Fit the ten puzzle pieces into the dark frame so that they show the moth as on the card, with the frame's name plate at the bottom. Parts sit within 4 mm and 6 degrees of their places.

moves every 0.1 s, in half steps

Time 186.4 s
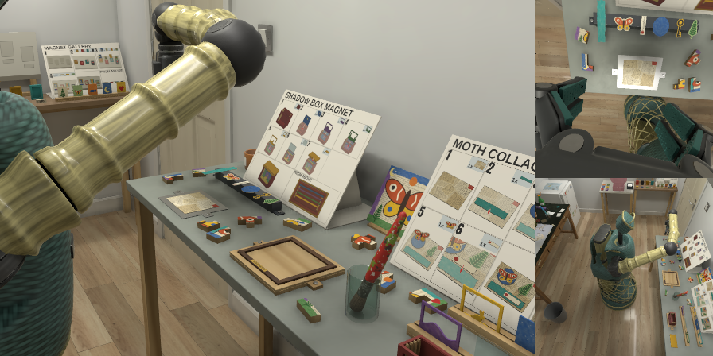C518 R440571608500600500531500405112e485521497

hold
R500496500
R500484500e500484500
R500470500e500468500
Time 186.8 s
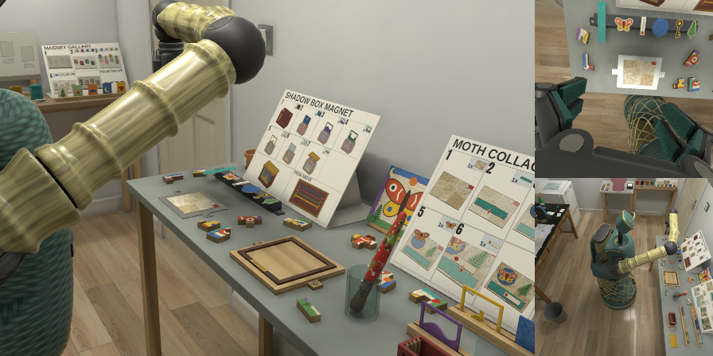C518 R441569608500600500531500405112e485520497

R500456500e500458500
R498448499e498456499
R500448500e498454499
R500456500e500456500
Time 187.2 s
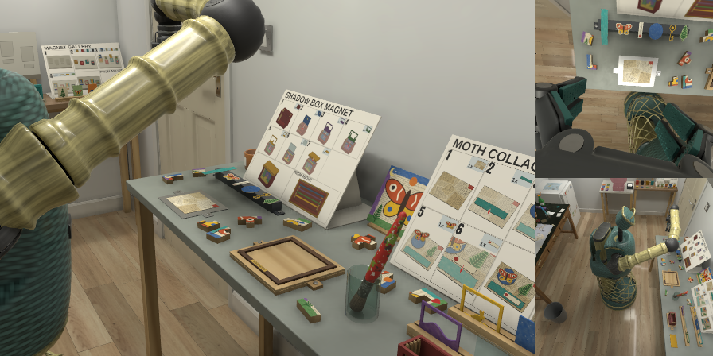C518 R441558608500600500531500405112e485511497

R500456500e500456500
R500458500e500458500
R500458500e500458500
R500460500e500458500
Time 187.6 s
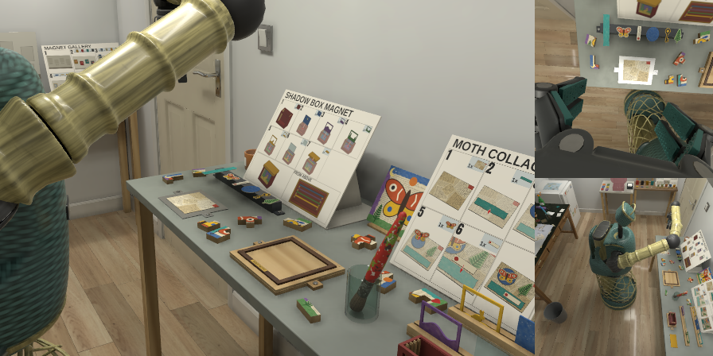C518 R441549608500600500531500405112e485501497

R500460500e500460500
R500460500e500462500
R500466500e502464501
R498480499e504472501
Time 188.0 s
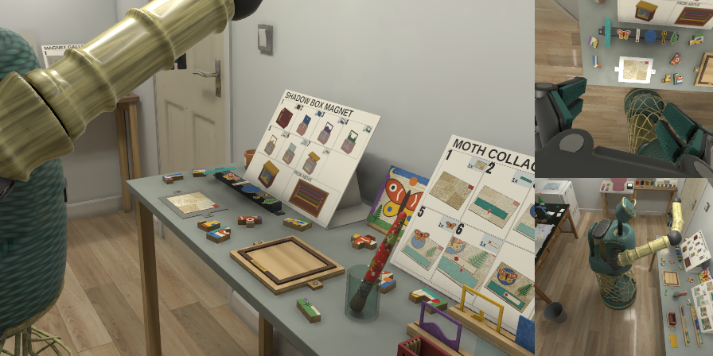C518 R441541608500600500531500405112e485493497

hold
hold
hold
R500496500
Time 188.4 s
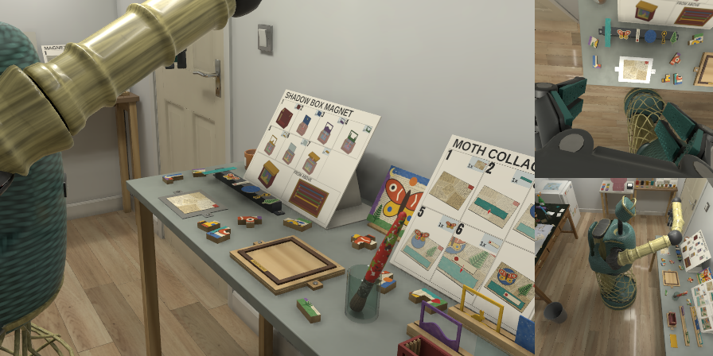C518 R441541608500600500531500405112e485492497

hold
B500500504
B500500516
B500500533
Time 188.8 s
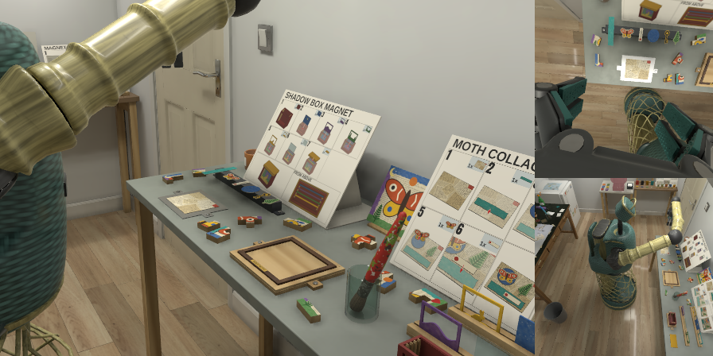C518 R436541610500600500534500406112e485492500

R496500502 B500500549
R495500504 B500500560
R496500502 B500500564
B500500561
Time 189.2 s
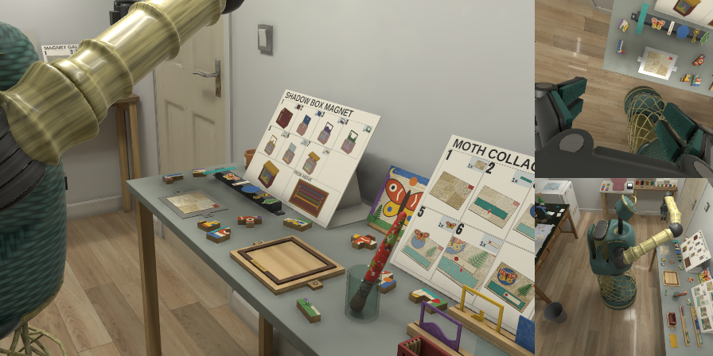C518 R410541622500600500550500414112e478492520

B500500553
B500500540
B500500521
R504498498
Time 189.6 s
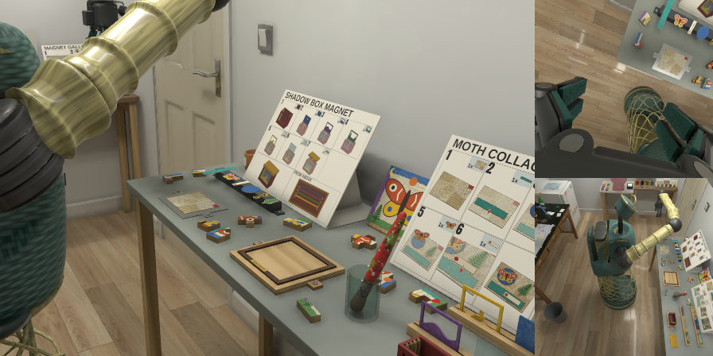C518 R394541626501600500558500419112e470491533

R507498497
hold
hold
hold
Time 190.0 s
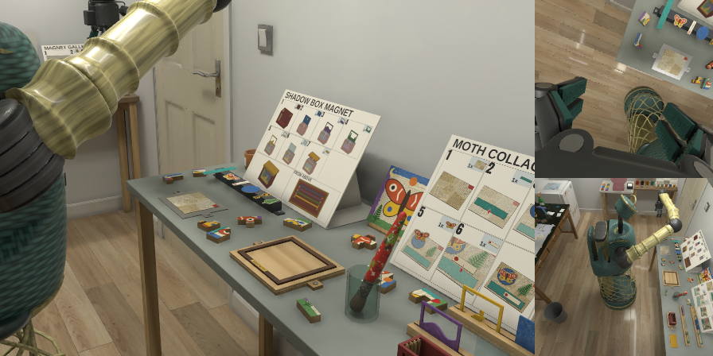C518 R395541625500600500558500419112e471492533

hold
R503502500500500500460
R514516508500500500460
R530536519500502500460
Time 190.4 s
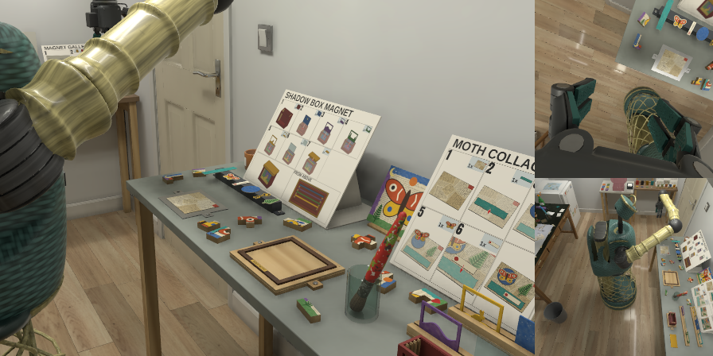C518 R397543626500600500558500419080e472492533

R549558528500504500460
R562574534500504500475
R568584539500504500500
R570592540500504500500
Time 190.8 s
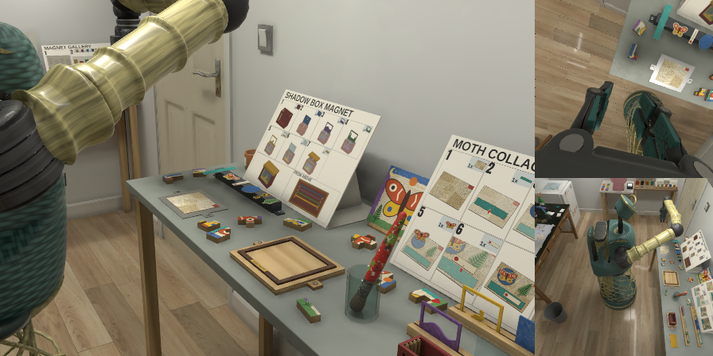C518 R411560634500600499556499417045e477501534

R570598540502506501500
R568600539503506500500
R563602535501506498500
R559604535
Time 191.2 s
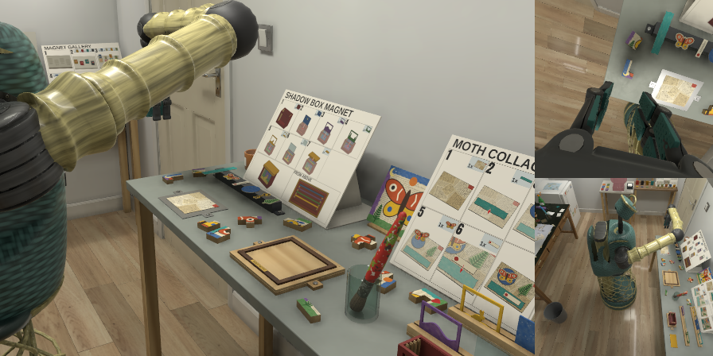C518 R425582642500600499552499415045e481515537

R554608534501504498500
R549610528502506501500
R538606522
R528598515501504498500
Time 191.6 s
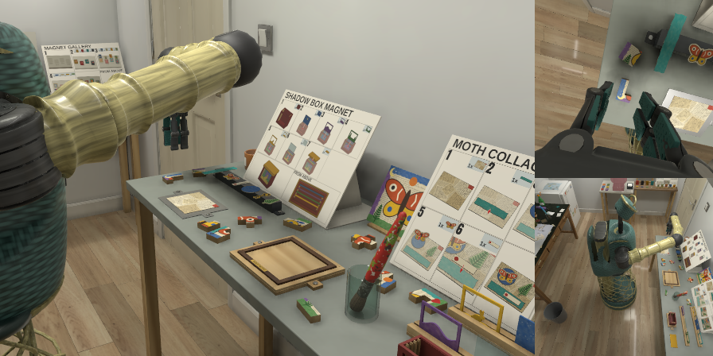C518 R435605648499600499549500413045e483529539

R515578510
R506558505501502498500
R502530501
hold
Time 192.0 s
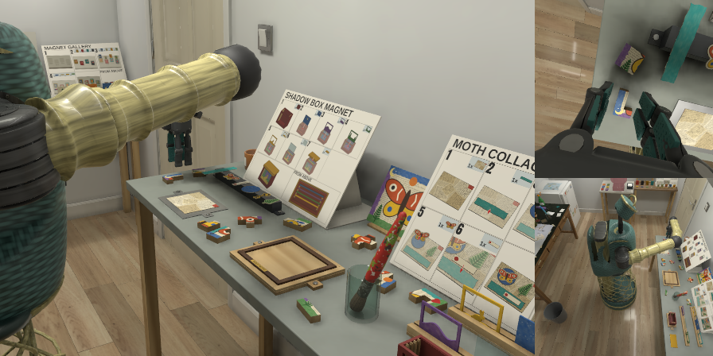C518 R437616649500600500548500412046e483536541

hold
hold
hold
hold
R498526499502500501486
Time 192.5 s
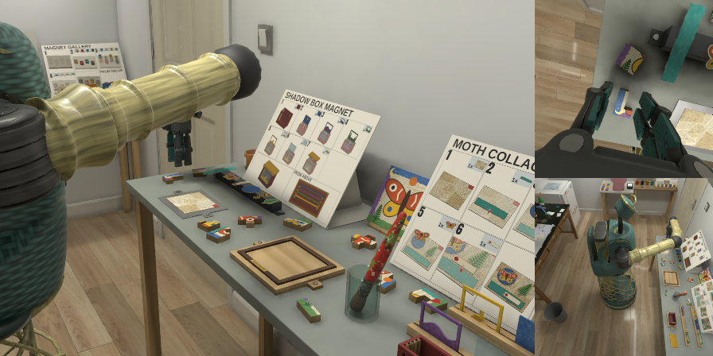C518 R436616649500600500548500412045e483536541

R497552498
R497554498
R499534502
R500518500
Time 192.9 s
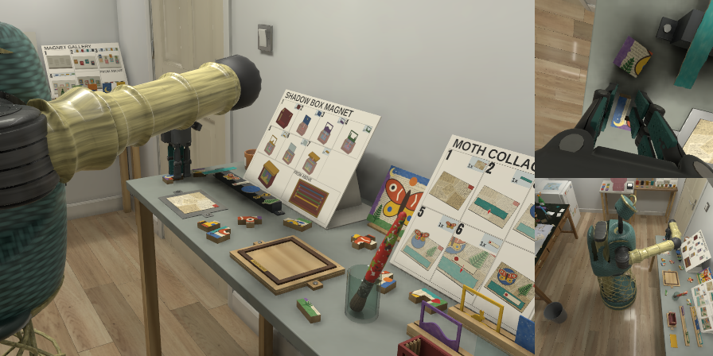C518 R436626649500600500548500412031e483542541

R498510499
R500504500
hold
R500498500500500500481
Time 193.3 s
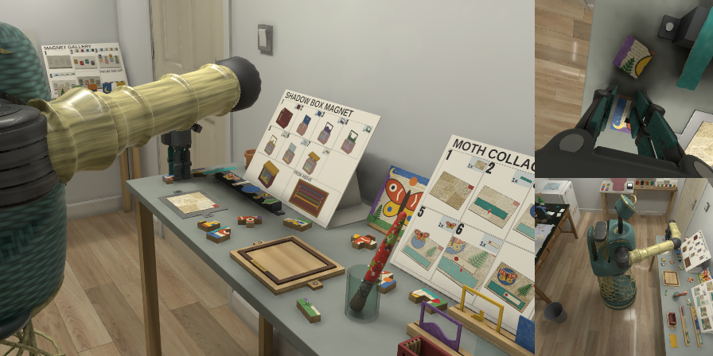C518 R436627649500600500548500412031e483542541

hold
hold
hold
R498498499
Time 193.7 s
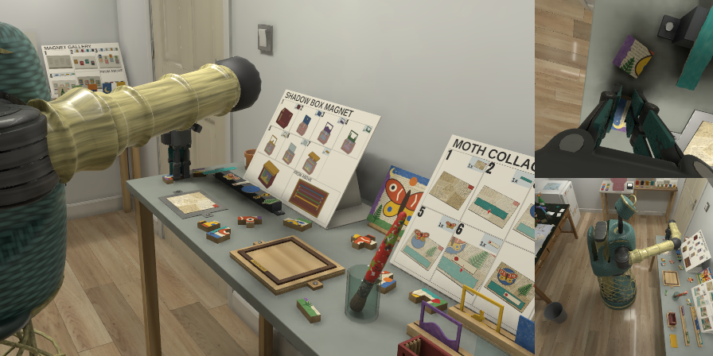C518 R436627649500600500548500412018e483542541

R498488499500500500493
R500476500
R500462500
R500458500
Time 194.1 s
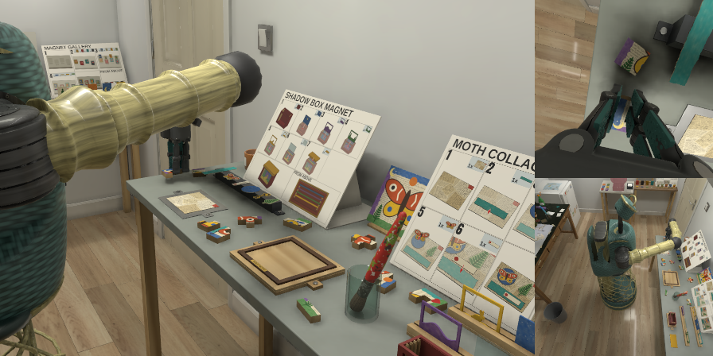C518 R436621649500600501548501412018e483540541

R501470498
hold
hold
hold
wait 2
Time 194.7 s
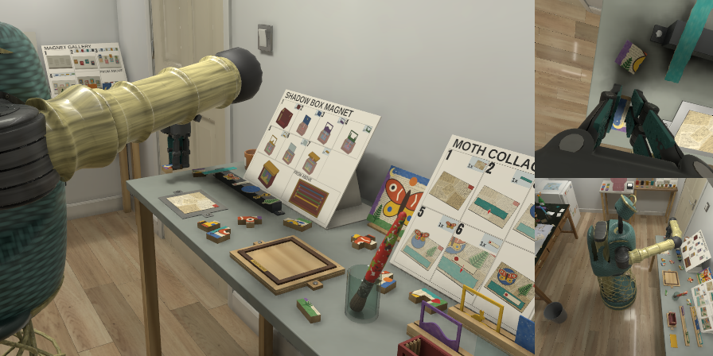C518 R436618649500600500548500412018e483538541

R499498502
hold
hold
hold
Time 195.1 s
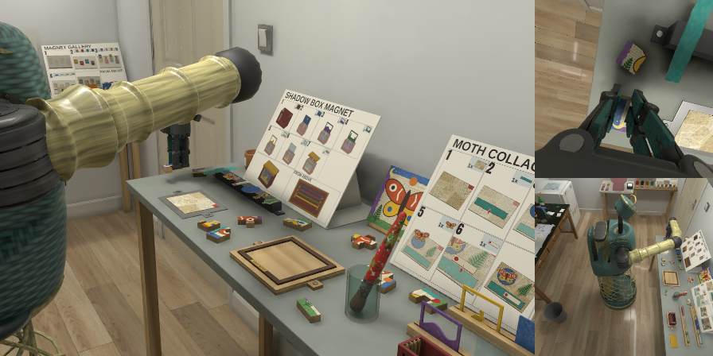C518 R436618649500600500548500412018e483538541

R511492481500506500500e516480484
R525484461500514500500e535474471
R541480436500522500500e559468449
R555484416499528502500
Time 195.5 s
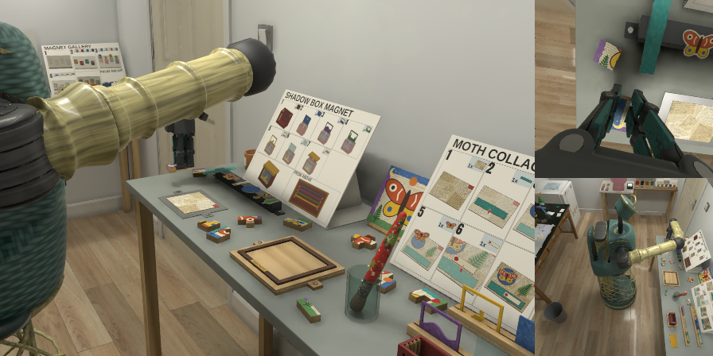C518 R442615639500600501537501407018e490533535

R563490405497532500500
R568492399497534500500
R567492396497536500500
R569494394499536502500
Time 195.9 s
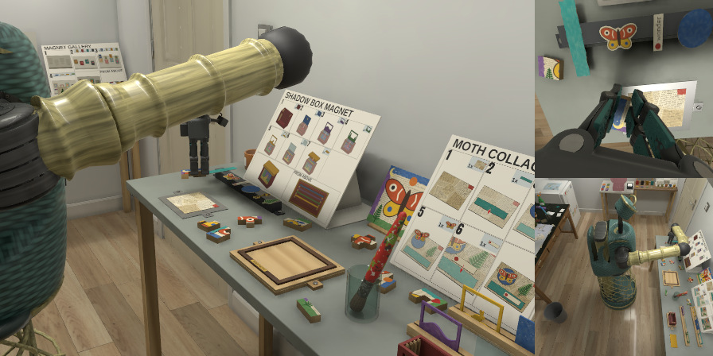C518 R456613618500600501512501401018e507526517

R571496394497536500500
R571498394497536500500
R570498395497536500500
R569498394497536500500
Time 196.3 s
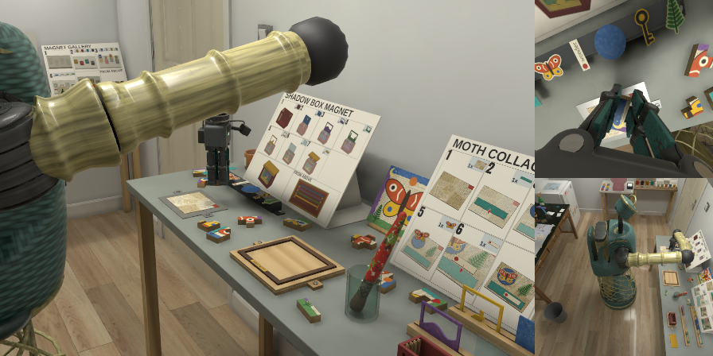C518 R472613595500600501486501401018e520520495

R569500394497536500500
R570500395499534502500
R569502397499534502500
R569502394497536500500e532500387
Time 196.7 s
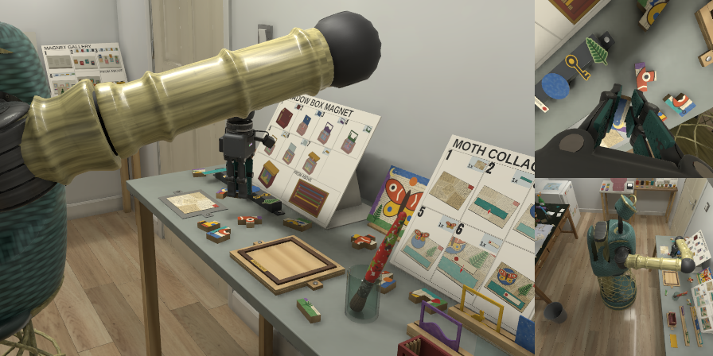C518 R486613573500600501461501408018e530517471

R567502396497536500500e526500385
R570504395498536499500e521498382
R570504395498536499500
R569506397497536500500
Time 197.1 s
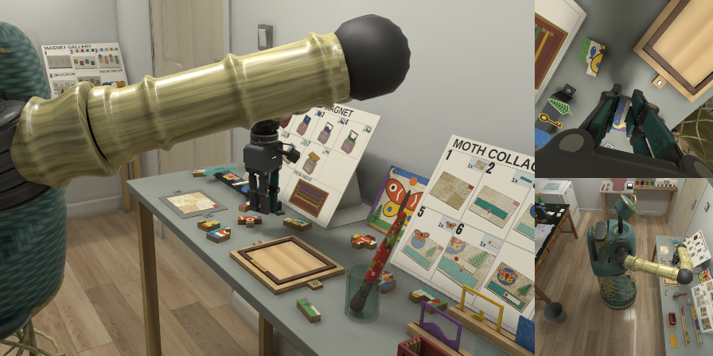C518 R502614550500600501438501422018e535517445

R568508399497536500500
R567508400498534499500
R562512404500532500500e494516392
R555514416500528500500e493520404
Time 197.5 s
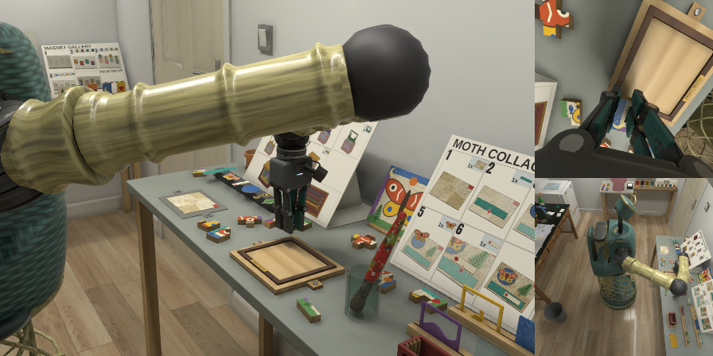C518 R515616529500600501420500440018e535519420

R543518437497522500500e493516434
R529518459498516499500e495512459
R514512481498510499500e498508479
hold
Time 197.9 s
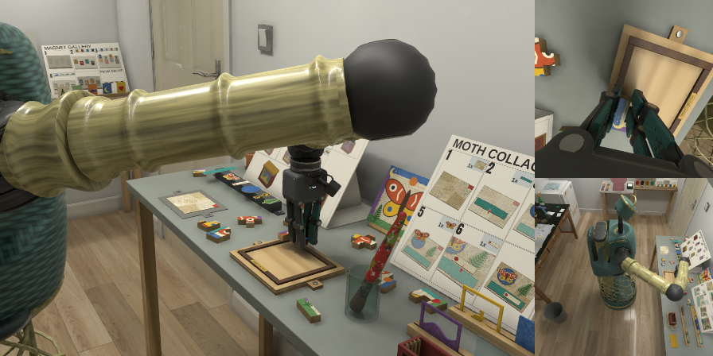C518 R521619521500600500414500448018e533522409

hold
hold
hold
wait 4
R494500501
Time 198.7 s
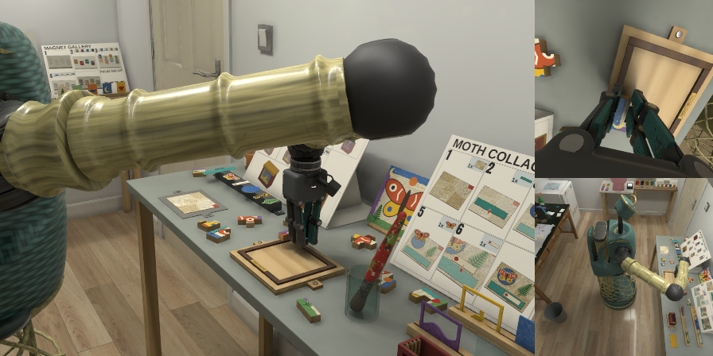C518 R521619521500600500414500448018e533522409

R492502501500498500500
R494506501
R499510502
R500512500
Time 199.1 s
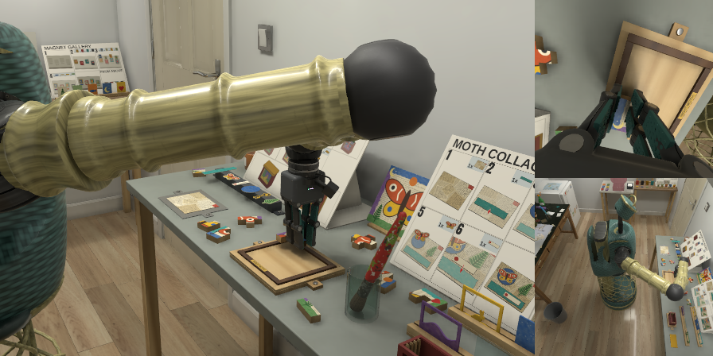C518 R520621521500600500415500448018e534522410

R500512500
R500510500
R500508503
R500504507
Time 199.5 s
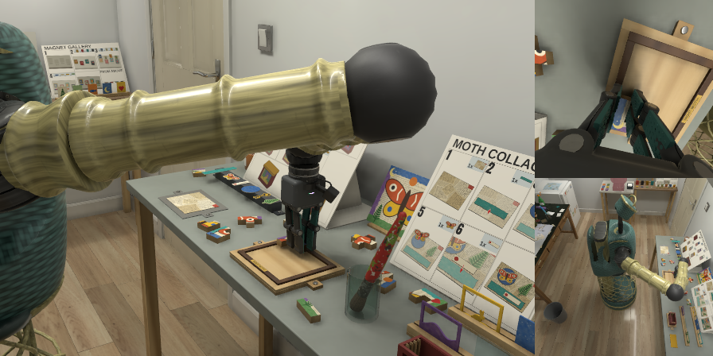C518 R520623521500600500415500448018e534523410

R500502507
R499502504
hold
hold
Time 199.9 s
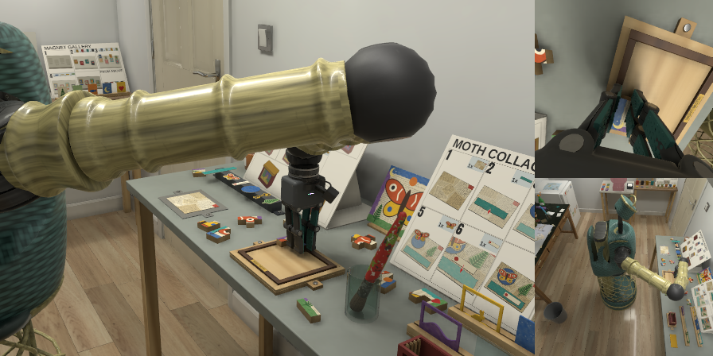C518 R520623522500600500415500448018e534523411

R500500497
R499498494
R498490496
R498482499
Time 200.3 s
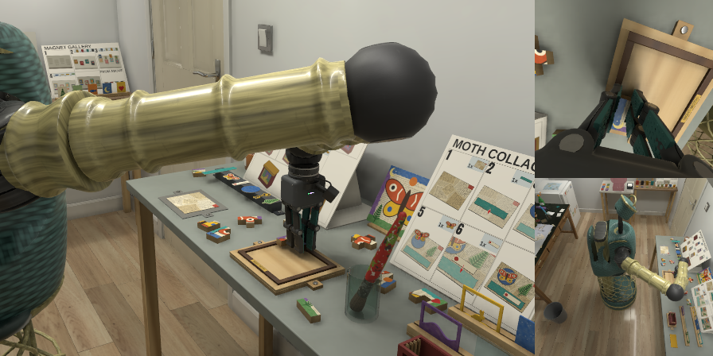C518 R520622521500600500415500448018e534523410

R499478502
R499476502
R500484500
hold
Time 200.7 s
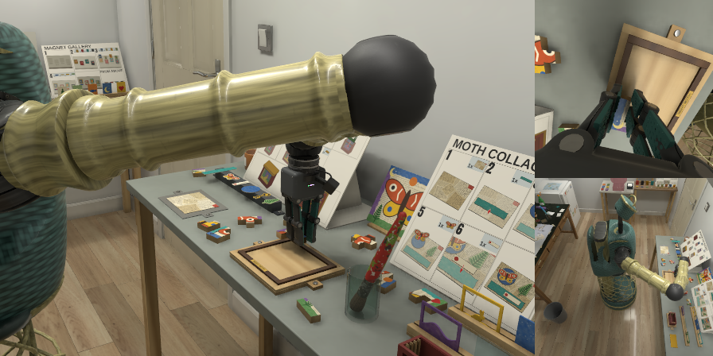C518 R520618521500600500415500448018e533521409

hold
hold
R499500502494500495500
R499498502486500485500
R498498503483500483500
